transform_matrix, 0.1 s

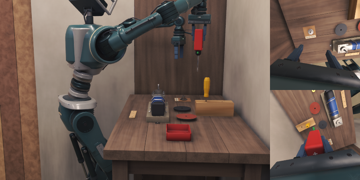R 521 -281 395, 0 2 -100, -75 66 1, 42. L 583 3 278, 0 -1 -100, -78 -63 0, 78. Base. Camera -495 -1704 448, 41 89 -18, 91 -42 0
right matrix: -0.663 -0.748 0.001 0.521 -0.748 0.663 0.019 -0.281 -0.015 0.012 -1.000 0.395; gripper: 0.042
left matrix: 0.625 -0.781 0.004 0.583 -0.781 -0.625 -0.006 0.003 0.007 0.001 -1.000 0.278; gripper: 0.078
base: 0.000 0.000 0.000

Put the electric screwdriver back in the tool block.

right matrix: -0.623 -0.782 0.007 0.563 -0.782 0.623 0.010 -0.317 -0.012 0.001 -1.000 0.390; gripper: 0.032
left matrix: 0.625 -0.781 0.004 0.582 -0.781 -0.625 -0.006 0.003 0.007 0.000 -1.000 0.278
